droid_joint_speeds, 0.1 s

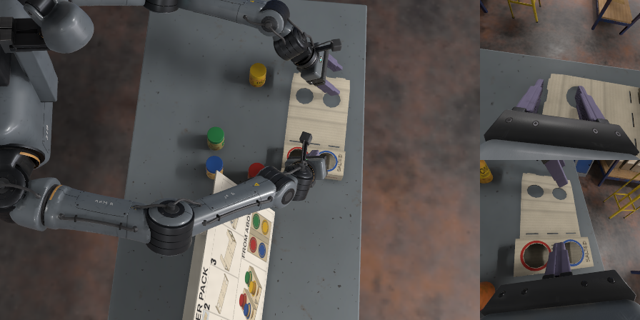R joints 94 18 -126 59 -15 25 -116, 726 -64 62, 34 58 -74, 93 -12 34, 0. L joints 65 16 -54 45 -42 -33 -108, 799 165 38, 63 -12 -77, -18 -98 1, 63. Torso joints 356. Base. Camera 460 -774 1965, 4 35 -94, 100 -4 2

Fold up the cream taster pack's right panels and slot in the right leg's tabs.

[0.15, -0.01, -0.03, 0.06, -0.03, 0.04, 0.10, 1.00, 0.09, 0.04, 0.00, 0.12, -0.16, -0.08, 0.14, 0.33, -0.108, 0.000, 0.000, 0.00]
